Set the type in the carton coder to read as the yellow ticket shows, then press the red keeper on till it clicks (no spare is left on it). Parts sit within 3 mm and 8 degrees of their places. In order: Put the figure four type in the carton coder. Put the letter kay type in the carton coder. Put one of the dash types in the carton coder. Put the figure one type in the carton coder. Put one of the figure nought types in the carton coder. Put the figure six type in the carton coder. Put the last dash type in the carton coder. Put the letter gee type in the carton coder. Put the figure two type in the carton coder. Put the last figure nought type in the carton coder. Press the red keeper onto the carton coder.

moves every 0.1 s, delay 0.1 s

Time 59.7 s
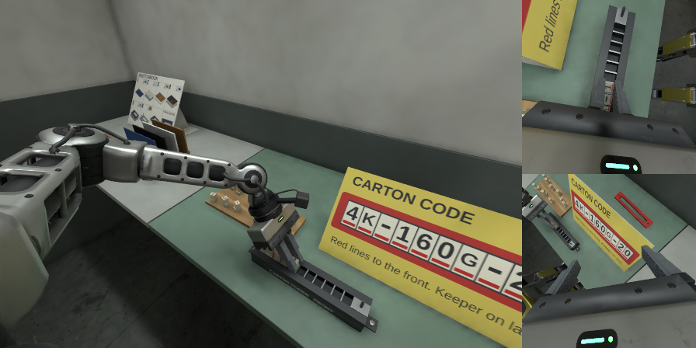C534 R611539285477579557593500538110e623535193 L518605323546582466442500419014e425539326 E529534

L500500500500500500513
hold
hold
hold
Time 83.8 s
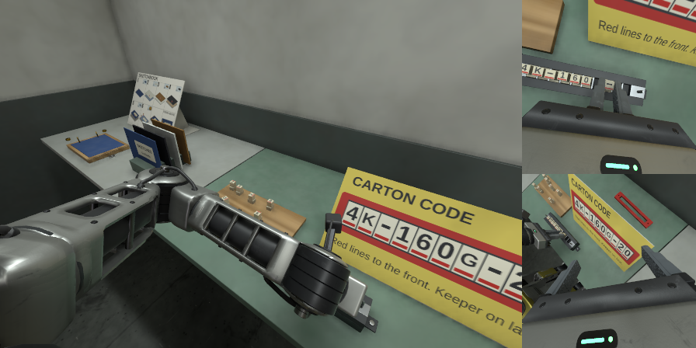C534 R611539285477579557593500538110e623536193 L533602312534582547581500441015e454558326 E529534

L500506500
L500506500
L500505500
L500504500
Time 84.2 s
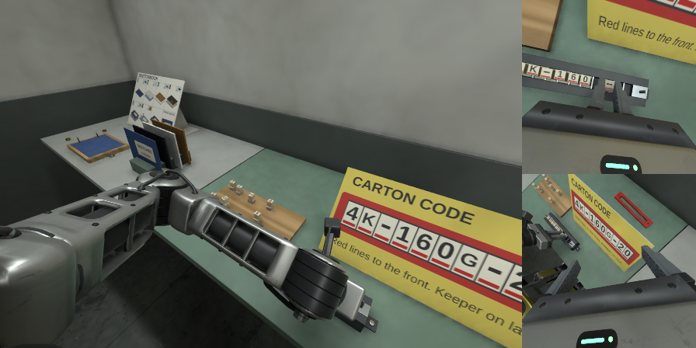C534 R611539285477579557593500538110e623536193 L533604312534582547581500441015e454560326 E529534

hold
L500501500
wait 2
L500501500500499500512
hold
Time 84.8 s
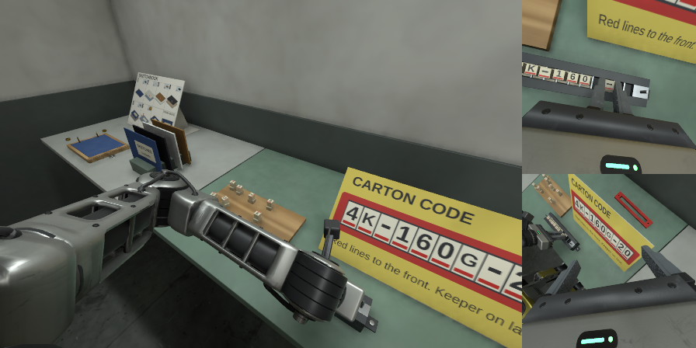C534 R611539285477579557593500538110e623536193 L533605312534582547581500441020e454560325 E529534

hold
hold
L500498500
L500491500
L498484502500501500500
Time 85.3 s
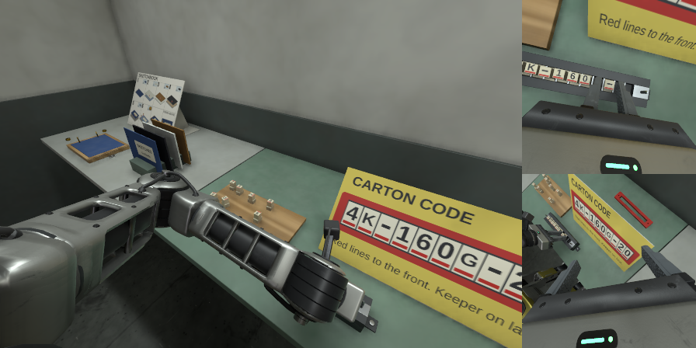C534 R611539285477579557593500538110e623536193 L533605312534582547581500442027e454560325 E529534

L492478509500502500500
L484476518500503500500
L474482529499504500500e455477504
L465491539500504500500e441477498
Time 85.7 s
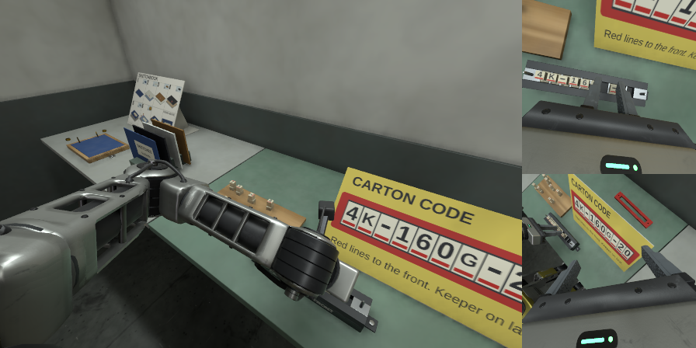C534 R611539285477579557593500538110e623536193 L528595318535582546579500439027e442552328 E529534

L462496543500504500500
L461498542500504500500
L461499542500504500500
L462500543500504500500
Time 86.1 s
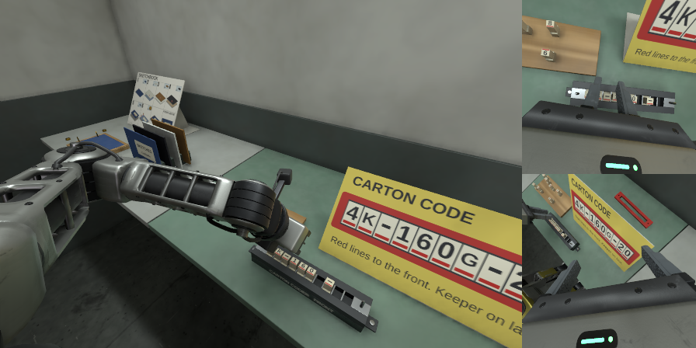C534 R611539285477579557593500538110e623536193 L513593334538582543576500435027e422546324 E529534

L462501543500504500500
L461500543500504500500
L461500542500504500500
L462500542500504500500
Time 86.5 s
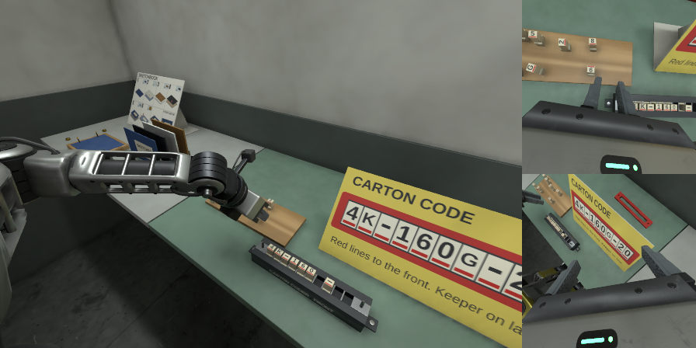C534 R611539285477579557593500538110e623536194 L496593353540582541571499430027e404540314 E529534

L462501543500504501500
L463502541501504501500
L469503534501504500500e496494497
L476504526500504500500e499497499
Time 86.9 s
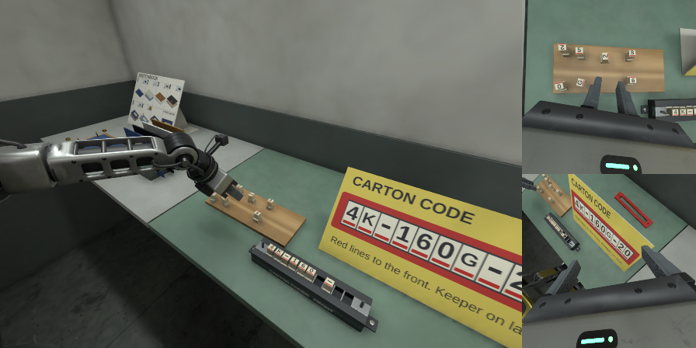C534 R611539285477579557593500538110e623536194 L479594371542582538567500426027e398538308 E529534

L484505518e501500501
L491508510500502500500
L496505505
hold
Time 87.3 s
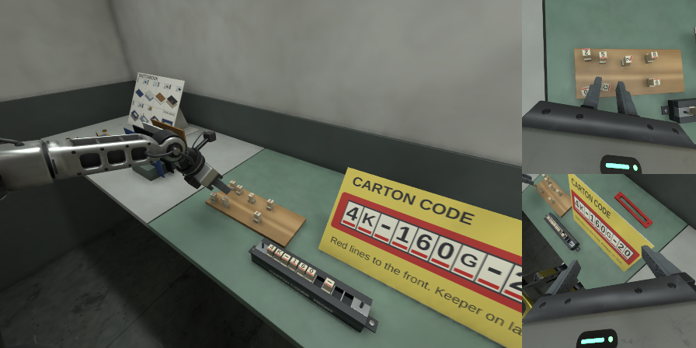C534 R611539285477579557593500538110e623536193 L471596380545582536564499423027e398537309 E529534

hold
hold
hold
L501506499
L502512498500501500500
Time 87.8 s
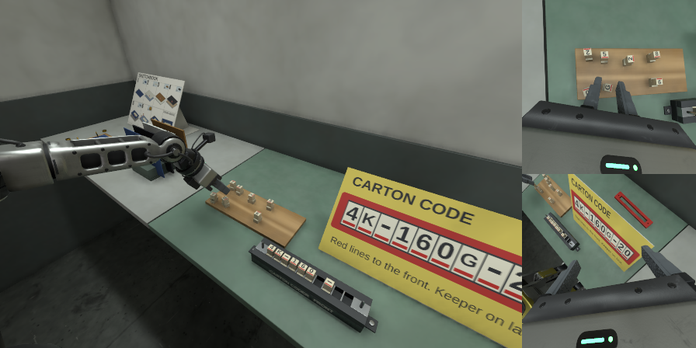C534 R611539285477579557593500538110e623536193 L471597380545582536564499423027e398537309 E529534

L502516498
L501516499
L500514500
L500509500
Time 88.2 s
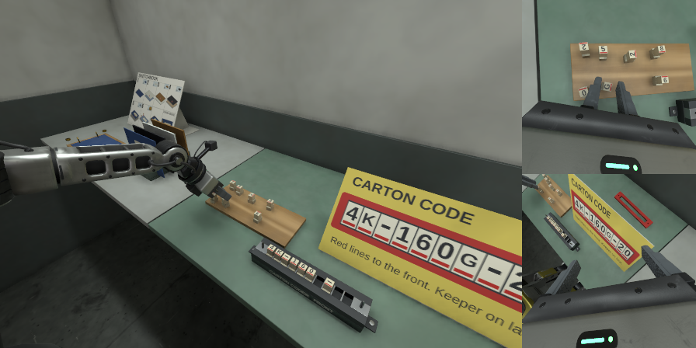C534 R611539285477579557593500538110e623536193 L471603380545582536563499422027e399539309 E529534

L500505500
L500502500
L500501500
hold
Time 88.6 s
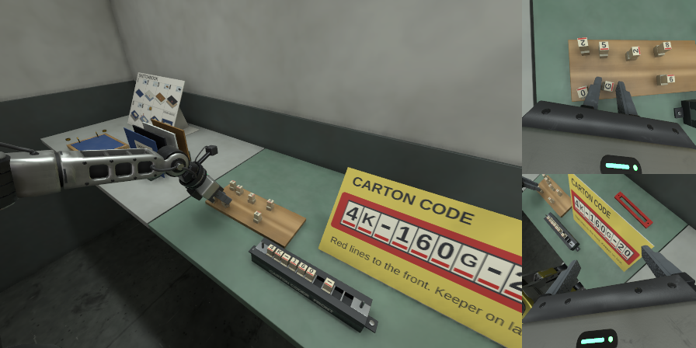C534 R611539285477579557593500538110e623536193 L471606380545582536563499422027e400540310 E529534

hold
hold
L500500500500500500483
hold
hold
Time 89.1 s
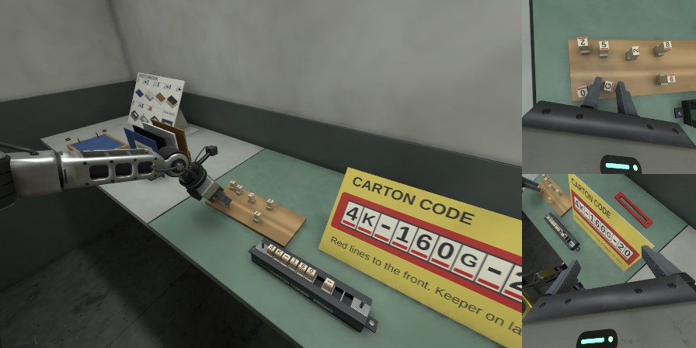C534 R611539285477579557593500538110e623536193 L471606380545582536563499422015e400540310 E529534

hold
L500496500
L500488500
L501478498500502500500
L504468495500506500500
